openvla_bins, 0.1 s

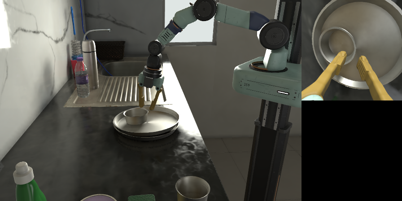R -14 15 1025, -15 90 41, 95 25 -19, 24. Camera 1340, -1 -93 -37

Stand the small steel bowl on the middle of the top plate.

128 133 130 128 128 128 62
